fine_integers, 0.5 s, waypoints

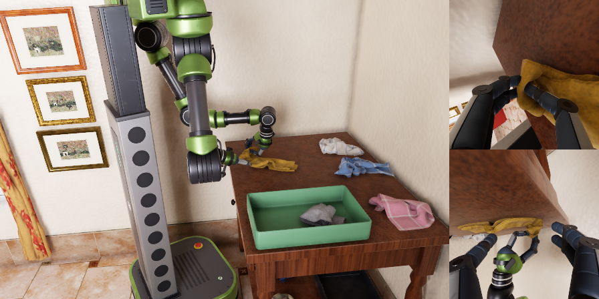R 319 -64 824, 69 46 -56, -55 84 0, 89, tips 0 -54 145, 12 52 147, -12 53 146. L 447 44 807, -17 72 -68, 16 -66 -74, 2, tips 0 8 141, 12 -12 146, -12 -11 145. Base. Camera -327 -1252 1542, 39 81 -43, 89 -46 -5
31855,-6369,82356,-6241,20892,3321,8933,0,-5382,14535,1151,5238,14691,-1152,5283,14639,44663,4441,80739,-22998,-2770,1206,178,0,780,14095,1152,-1152,14595,-1151,-1063,14541,0,0,0

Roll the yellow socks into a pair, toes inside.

31869,-6361,82347,-6246,20891,3327,8909,0,-5405,14611,1151,5275,14688,-1152,5258,14714,44939,3201,80202,-21367,-2586,1375,0,0,-1289,12903,1152,1093,13453,-1151,971,13501,0,2,2
